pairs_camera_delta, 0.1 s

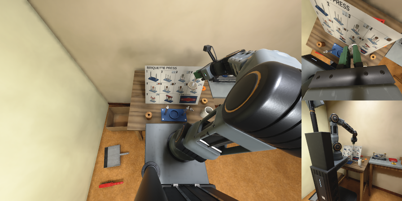R 259 -144 578, -34 0 94, 79 -54 28, 11. Base. Head 0 62. Camera 1593, 0 -47 -88

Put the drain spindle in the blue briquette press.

position x=-8 y=+2 z=+9 rotation rx=-0.1 ry=-0.2 rz=+0.1 grip=-5 | base forward=+0 left=+0 turn_left=+0.0 | head pan=-0.1 tilt=-0.1
